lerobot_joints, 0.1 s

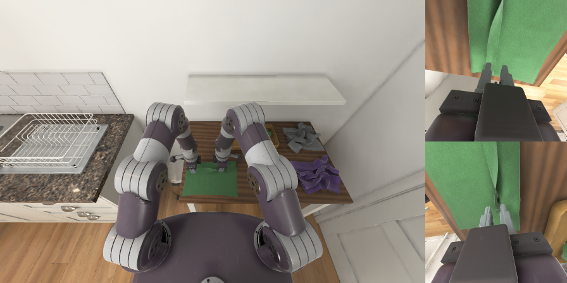R joints -21 55 5 104 -2 15 -68, 437 -48 61, 3 0 -100, 100 1 3, 20. L joints -13 48 18 100 -1 14 -76, 432 107 54, 0 0 -100, -100 0 0, 23. Torso joints 807. Base. Head 0 52. Camera 19 1 836, 61 0 -79, 0 -100 0
{"right_j1.pos": -20.9, "right_j2.pos": 54.5, "right_j3.pos": 4.5, "right_j4.pos": 104.1, "right_j5.pos": -1.9, "right_j6.pos": 15.3, "right_j7.pos": -67.8, "right_grip.pos": 21, "left_j1.pos": -12.6, "left_j2.pos": 47.7, "left_j3.pos": 17.8, "left_j4.pos": 100.1, "left_j5.pos": -0.8, "left_j6.pos": 14.1, "left_j7.pos": -76.5, "left_grip.pos": 24, "t1.pos": 807.4, "forward.pos": 0.0, "left.pos": 0.0, "turn_left.pos": 0.0, "pan.pos": 0.0, "tilt.pos": 52.1}

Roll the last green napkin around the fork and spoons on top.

{"right_j1.pos": -20.8, "right_j2.pos": 52.0, "right_j3.pos": 6.2, "right_j4.pos": 108.3, "right_j5.pos": -1.5, "right_j6.pos": 12.5, "right_j7.pos": -68.2, "right_grip.pos": 24, "left_j1.pos": -13.1, "left_j2.pos": 45.1, "left_j3.pos": 19.3, "left_j4.pos": 103.7, "left_j5.pos": -0.8, "left_j6.pos": 12.0, "left_j7.pos": -76.0, "left_grip.pos": 26, "t1.pos": 807.4, "forward.pos": 0.0, "left.pos": -0.2, "turn_left.pos": 0.0, "pan.pos": 0.1, "tilt.pos": 52.0}
